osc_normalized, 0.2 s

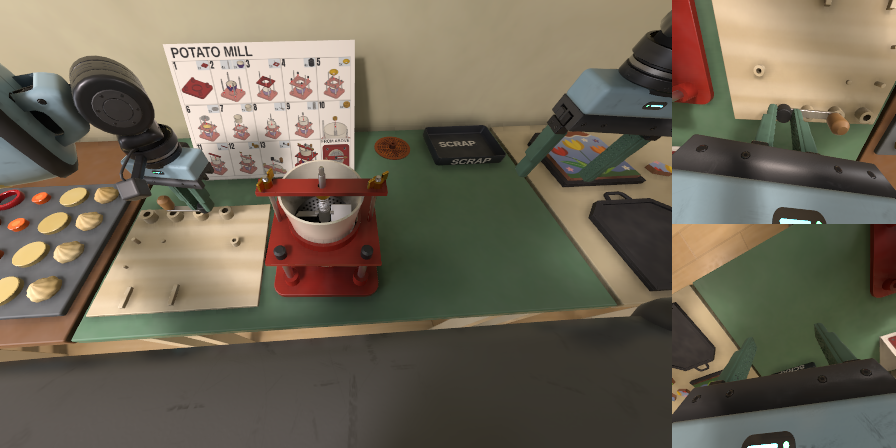R 420 -346 225, 0 -1 -100, 18 98 -1, 81. L 492 248 104, 0 -1 -100, 19 98 -1, 21. Base. Head -4 56. Camera 193 -5 455, 55 -4 -83, -7 -100 0

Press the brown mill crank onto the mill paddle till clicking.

[0.000, 0.000, 0.000, 0.000, 0.000, 0.000, -0.48, -0.054, -0.133, 0.181, -0.002, -0.005, -0.475, 1.00, 0.000, 0.000, 0.000, 0.000, 0.000]
